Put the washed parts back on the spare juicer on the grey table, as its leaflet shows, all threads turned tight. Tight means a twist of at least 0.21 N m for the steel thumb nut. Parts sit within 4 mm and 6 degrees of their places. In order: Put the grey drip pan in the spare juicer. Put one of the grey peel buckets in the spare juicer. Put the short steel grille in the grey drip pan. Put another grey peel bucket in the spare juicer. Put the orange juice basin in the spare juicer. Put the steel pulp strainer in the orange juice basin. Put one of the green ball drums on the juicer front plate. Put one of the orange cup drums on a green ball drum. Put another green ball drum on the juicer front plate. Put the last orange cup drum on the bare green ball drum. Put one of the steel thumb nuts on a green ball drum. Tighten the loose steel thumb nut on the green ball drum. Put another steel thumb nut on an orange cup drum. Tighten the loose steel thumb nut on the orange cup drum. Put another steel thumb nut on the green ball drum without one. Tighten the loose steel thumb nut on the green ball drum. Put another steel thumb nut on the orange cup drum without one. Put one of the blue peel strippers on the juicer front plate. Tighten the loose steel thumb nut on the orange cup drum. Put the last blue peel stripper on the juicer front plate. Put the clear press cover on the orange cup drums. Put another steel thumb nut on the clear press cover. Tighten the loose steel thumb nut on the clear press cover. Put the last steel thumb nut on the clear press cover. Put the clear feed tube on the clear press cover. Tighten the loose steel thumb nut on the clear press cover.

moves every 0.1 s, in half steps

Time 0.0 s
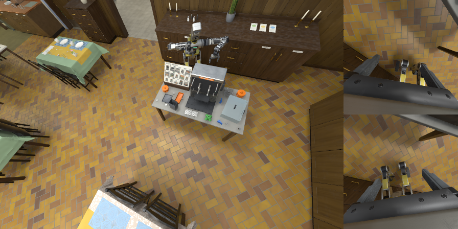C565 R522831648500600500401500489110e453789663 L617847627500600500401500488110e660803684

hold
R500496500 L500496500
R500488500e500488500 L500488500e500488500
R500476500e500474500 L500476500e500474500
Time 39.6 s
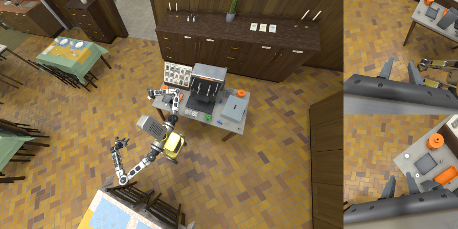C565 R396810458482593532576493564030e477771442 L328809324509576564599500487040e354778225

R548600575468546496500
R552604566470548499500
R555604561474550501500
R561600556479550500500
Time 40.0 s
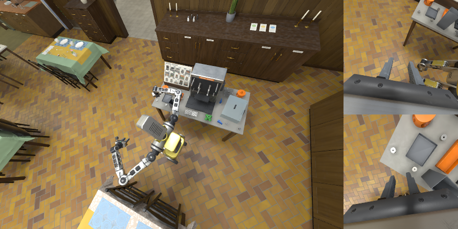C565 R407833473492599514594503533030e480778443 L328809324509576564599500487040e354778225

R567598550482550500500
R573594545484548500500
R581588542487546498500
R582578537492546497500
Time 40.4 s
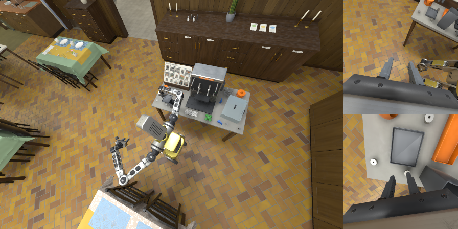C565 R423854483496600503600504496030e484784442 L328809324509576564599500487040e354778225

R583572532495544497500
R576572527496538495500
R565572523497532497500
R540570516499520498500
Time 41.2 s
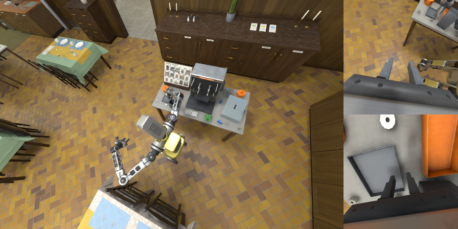C565 R442882491500600500593500463030e482789443 L328809324509576564599500487040e354778225

hold
R500500500
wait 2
R501504502
R501508504
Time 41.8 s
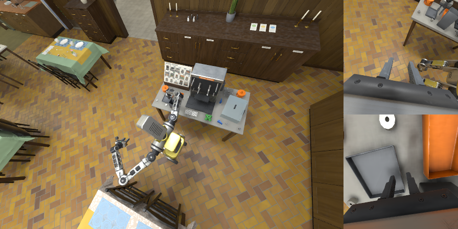C565 R443883491500600500593500463030e481790443 L328809324509576564599500487040e354778225

R501516504
R502522506
R501524504
R500522503
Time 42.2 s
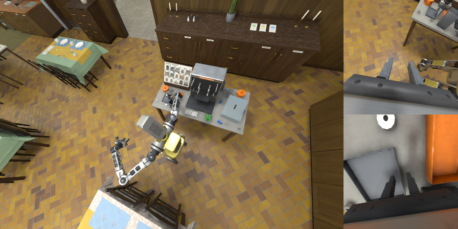C565 R443888492500600500593500463030e478791444 L328809324509576564599500487040e354778225

R500518500
R500510500
R500504500e500506500
Re504506499
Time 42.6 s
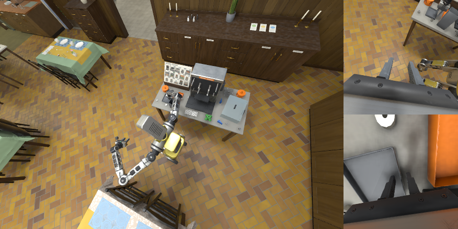C565 R443890492500600500593500463030e477793444 L328809324509576564599500487040e354778225

hold
R500500500500500500470
hold
hold
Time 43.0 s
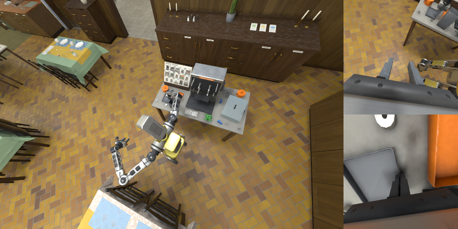C565 R443890492500600500593500463002e477793444 L328809324509576564599500487040e354778225

hold
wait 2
R500490500
R499476498
R497452500
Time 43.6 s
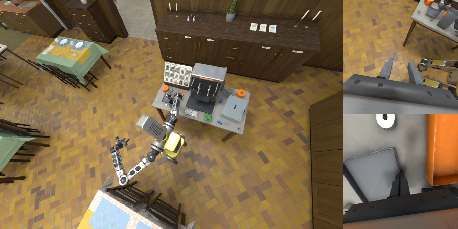C565 R443887492500600500593500463002e478792443 L328809324509576564599500487040e354778225

R492430497
R470426484497498503500
R444434469494494502500
R416446454491490502500
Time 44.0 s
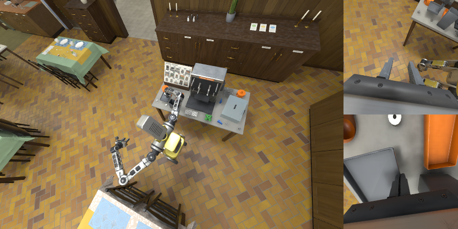C565 R436872488499600498594500465002e483788442 L328809324509576564599500487040e354778225

R395454440491488502500
R395456430491486502500
R398456424491486502500e457486511
R404452419493486501500e453482506
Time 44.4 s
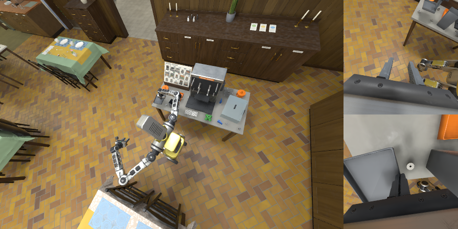C565 R414862473499600492597499474002e475786444 L328809324509576564599500487040e354778225

R411448415494484500500e456480504
R419444412496484501500e457478502
R423442408497484500500
R431440404500482500500
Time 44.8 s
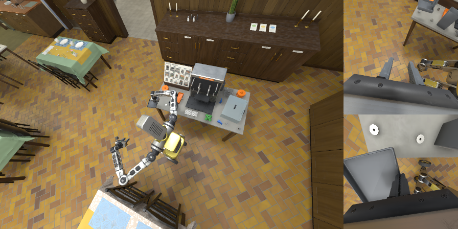C565 R395850454500599489599498486002e464781445 L328809324509576564599500487040e354778225

R439436402502482499500
R449432401503482500500
R457430400507482502500e455462491
R466432402510482502500e458458488
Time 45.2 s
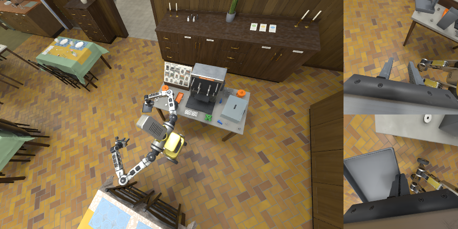C565 R384836432502600493600498500002e454775444 L328809324509576564599500487040e354778225

R474434409511484504500e463462487
R484448429508488503500e475470490
R492466454505492503500
R497484479
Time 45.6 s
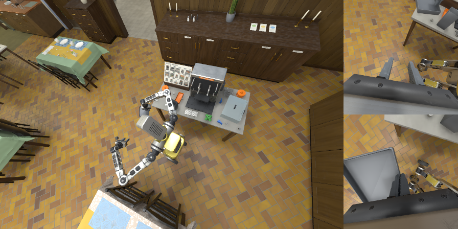C565 R380824416500600500600500510002e448768441 L328809324509576564599500487040e354778225

hold
hold
R498500501
hold
B496500501
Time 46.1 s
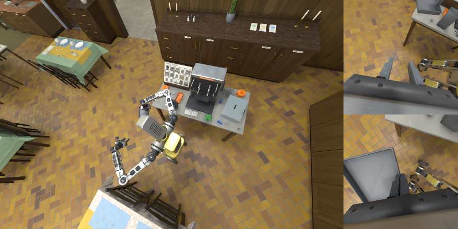C565 R380824416500600500599500510002e447768441 L328809324509576564599500487040e354778225

B489500502
B481500503
B473500505
B466500506
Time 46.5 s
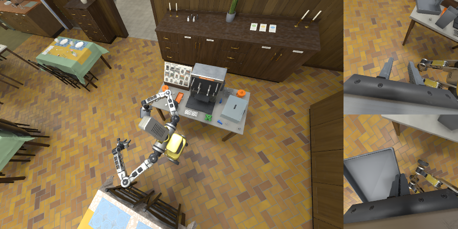C565 R385824412500600500599500511002e453768438 L334809319508576564599500488040e361778220

B459500507
B453499508
B448499510
B443499511
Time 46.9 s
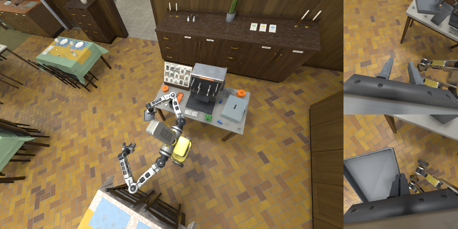C565 R401824401500600500599500514002e468768428 L352809307506576564600500490040e382778209

B438500511
B435500511
B433499512
B431499513
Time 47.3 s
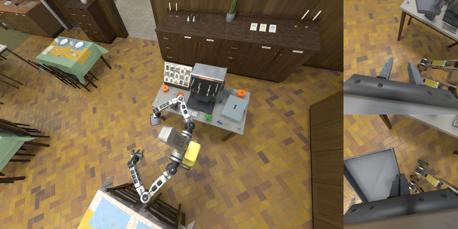C565 R423824385500600500599500517002e489768416 L378809290504576564600500494040e411778193

B430499513
B430499513
B431499512
B433499512
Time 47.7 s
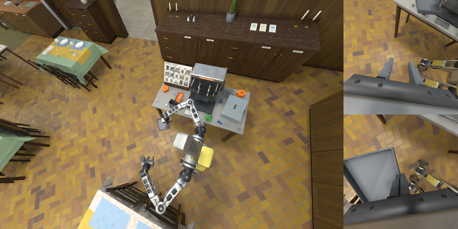C565 R448824370500600500598500521002e512768403 L406809273502576564600500498040e443778178

B436500512
B439500511
B443500510
B448499509
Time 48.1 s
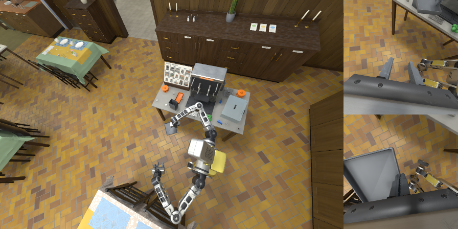C565 R470824357500600500597500524002e533768392 L432809259499576565600500501040e472778165

B454499508
B461500507
B468500506
B475500505
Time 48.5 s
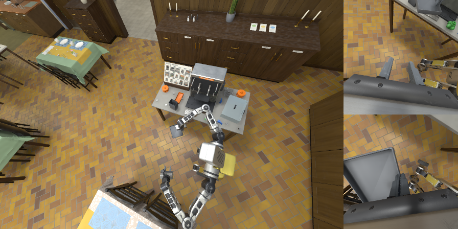C565 R485824349500600500596500527002e548768386 L449809250498576565600500503040e492778157

B482500503
B490500502
hold
hold
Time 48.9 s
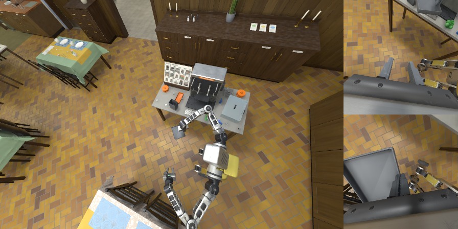C565 R490824347500600500596500527002e552768384 L454809248497576564600500504040e497778155

hold
hold
hold
hold
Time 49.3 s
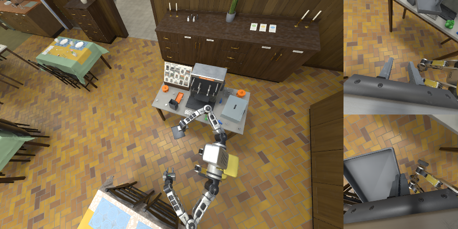C565 R489824347500600500596500527002e551768384 L454809248497576564600500504040e497778155

R509510516500514500500
R519524534500530500500
R531540558498548501500
R543554574500562500500
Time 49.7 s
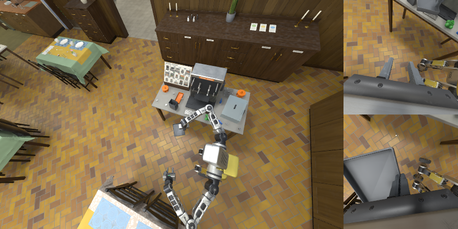C565 R493829355500600500600500506002e558771387 L454809248497576564600500504040e497778155

R546560584500572500500
R547560586500574500500
R549560587501574502500
R549562587501574502500e565526508
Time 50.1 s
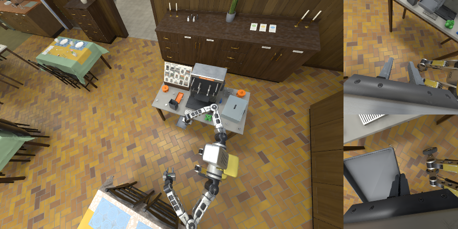C565 R504843373500600500588500452002e573779391 L454809248497576564600500504040e497778155

R547562586500574500500e556522504
R546560587500574500500e548520501
R547560589501574502500
R549560587501572502500
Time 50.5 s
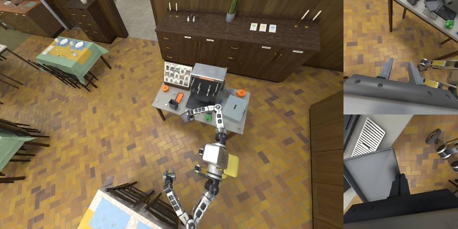C565 R514856393500600500547500412002e584784392 L454809248497576564600500504040e497778155

R549560585500570500500
R552558585501570502500
R558554582501564502500
R565550579500556500500
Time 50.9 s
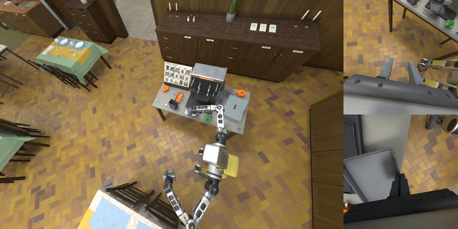C565 R526870411499600499496499400002e590787391 L454809248497576564600500504040e497778155

R566546577502548499500
R564540574503540500500
R551528569501526502500
R538516562500514500500
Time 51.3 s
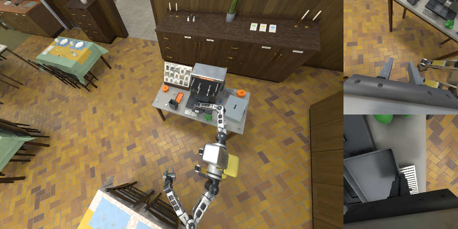C565 R540878428499600499466499406002e592789391 L454809248497576564600500504040e497778155

R525508557502506499500
R522504553
R515502542e479500503
R511500528e481500503
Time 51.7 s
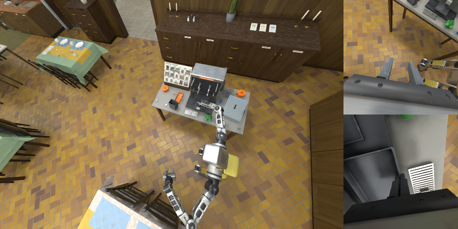C565 R545880439499600500464499407002e587790392 L454809248497576564600500504040e497778155

R503498513e489498502
R503500503e497500500
hold
hold
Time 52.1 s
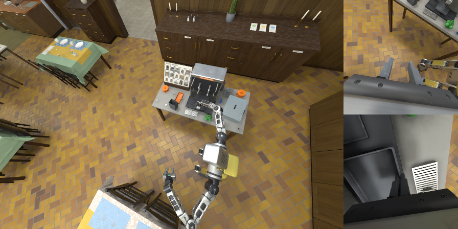C565 R545880441499600500464500407002e585790392 L454809248497576564600500504040e497778155

R498498501
R497500503500502503500
R495500504497502505500
R495500504495502507500
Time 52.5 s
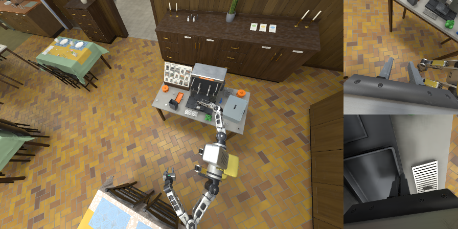C565 R545880441497600499463498407002e585790392 L454809248497576564600500504040e497778155

R495502504497502505500
R497504503
R500506500498500501500
R503506500
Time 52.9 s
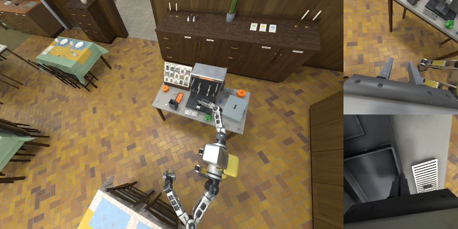C565 R544881442494600496462495408002e583791392 L454809248497576564600500504040e497778155

R507502499
R507500496
R507500496502500499500
R507502499500500497500
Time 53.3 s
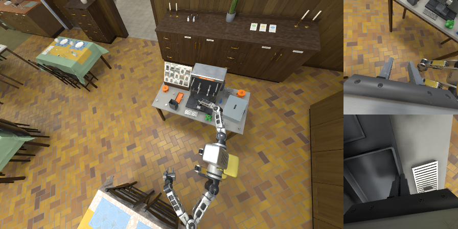C565 R546881441494600497463495407002e585791392 L454809248497576564600500504040e497778155

R504504499499500496500
R503504500498500494500
R503504503498500494500
R502502506
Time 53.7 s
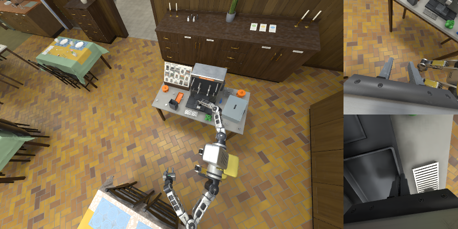C565 R546882441498600495463494407002e582792392 L454809248497576564600500504040e497778155

R505500509
R505500509
R504504507503500497500
R503506503505500496500
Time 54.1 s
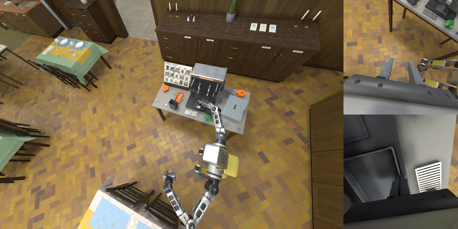C565 R546883443498600495463495407002e580793392 L454809248497576564600500504040e497778155

R503506503506500498500
R501508502506500498500
R503508500506502498500
hold
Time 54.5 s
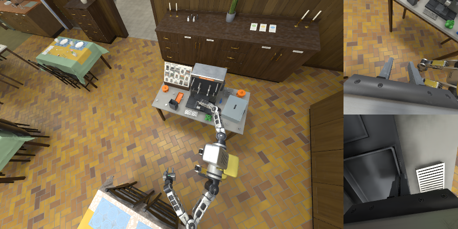C565 R546884443500600499463499407002e581792392 L454809248497576564600500504040e497778155

hold
R503502500500500500512
hold
hold
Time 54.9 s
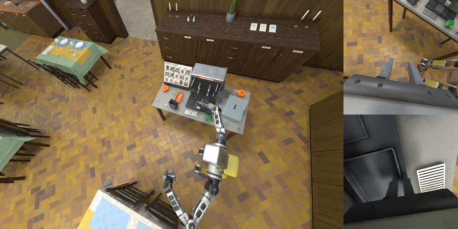C565 R547884443500600500463500407014e581792392 L454809248497576564600500504040e497778155

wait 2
R500494500
R497486497
R490478482
R483474465
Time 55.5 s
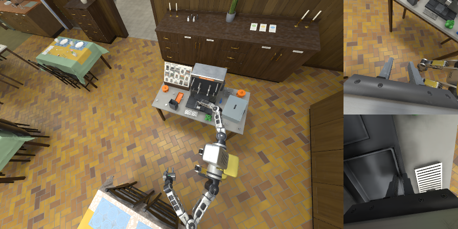C565 R546882441500600500463500407014e584791392 L454809248497576564600500504040e497778155

R472480445502494499500
R452486425500484500526
R433486425502460499500
R412484428502434499500
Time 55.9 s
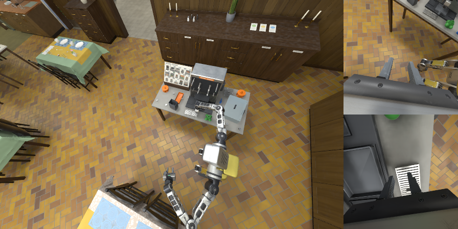C565 R536878427501600501477502403040e589788391 L454809248497576564600500504040e497778155

R396482428503416497500
R389480426504406499500
R390478421506402500500
R394480417506402500500e432490498
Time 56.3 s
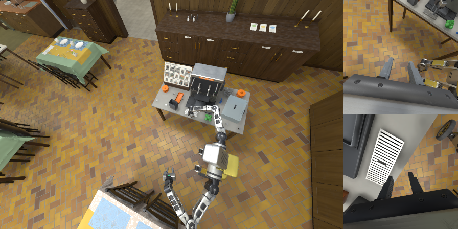C565 R513873411499600505545505411040e576788392 L454809248497576564600500504040e497778155

R399478410507404502500e435486495
R402474405510406505500e437488491
R407472401511408506500e443490489
R410468398511408509500e443488486
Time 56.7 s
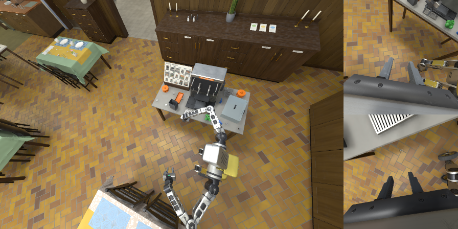C565 R491868390491599509593511464040e562785390 L454809248497576564600500504040e497778155

R417462397513408512500e450482485
R423454395516408515500
R427444394518410518500
R431434398522410523500
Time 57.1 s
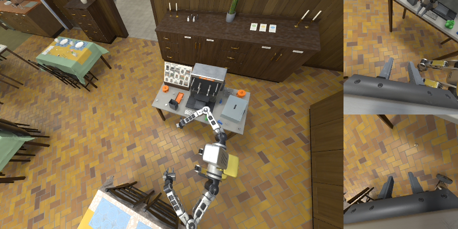C565 R474858367474596509591522534040e552781386 L454809248497576564600500504040e497778155

R444420413529412531500e488470492
R461410433534416534500e507466499
R490412477541430533500e544472515
R523426520543446529500
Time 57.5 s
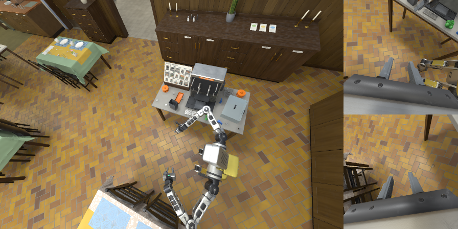C565 R465839353446584509547521586040e554775387 L454809248497576564600500504040e497778155

R554456554538468517500
R571486571529488506500
R561504561520498499500
R542510543513500497500
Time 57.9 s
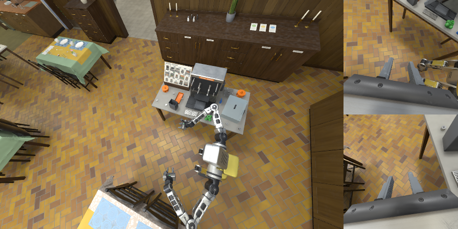C565 R478834366438577518531503595040e573777391 L454809248497576564600500504040e497778155

R521506521
hold
hold
hold
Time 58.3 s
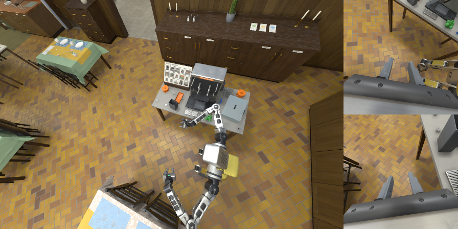C565 R481835368439576520531500595040e577779392 L454809248497576564600500504040e497778155

hold
hold
B498500502
B494500505
B490500509
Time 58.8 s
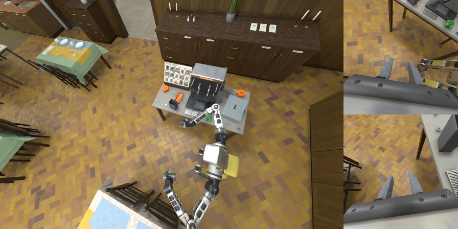C565 R481835368439577520531500595040e577779391 L455809247497576564600500505040e499778154

B485500513
B481500517
B477499520
B473499523
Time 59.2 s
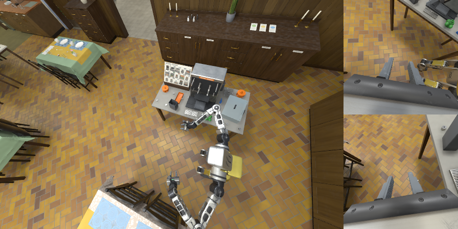C565 R484835360438577517526500597040e578779389 L463809239494576564600500510040e512778148

L502500499 B469499527
B465499531
B461499534
B458499537
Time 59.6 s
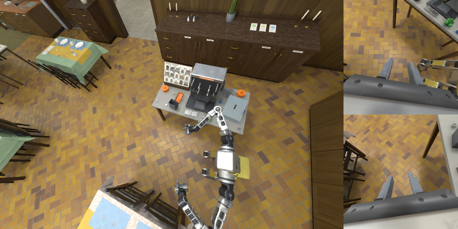C565 R489835347437577511517500599040e581779385 L481809224488576563598500519040e537778138

B454499540
R499500498 B451498543
B448497545
B445497548
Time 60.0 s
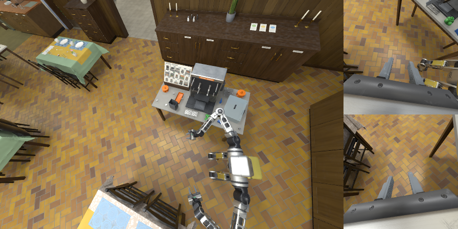C565 R499835330436577503504500600040e585779379 L507809207480576561595500532040e575778129

B442498551
B439497553
R502498499 B437497555
B435497557
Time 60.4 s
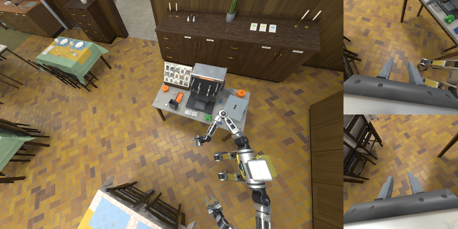C565 R515835310436577492488500599040e591778373 L543809190470576557588500547040e622778125

B433496559
L502500499 B431496560
B430496561
B429496562
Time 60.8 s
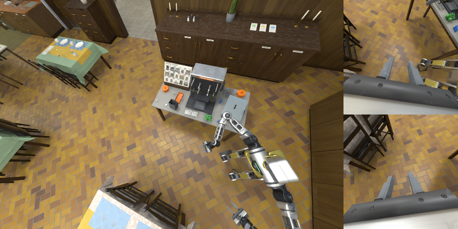C565 R537834292439577481470500595040e600778367 L586809179460576551578500562040e676778129

B428496564
B427496564
R500500500 B426495565
B426495565
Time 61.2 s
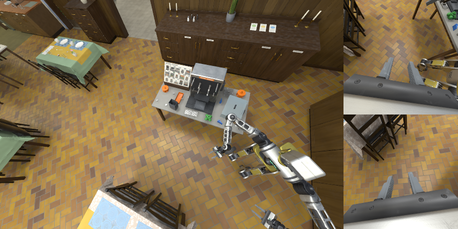C565 R563834276444577469452500587040e610778363 L634809175451576542565500576040e732778144

B426496565
B426496564
B426496564
B427496564
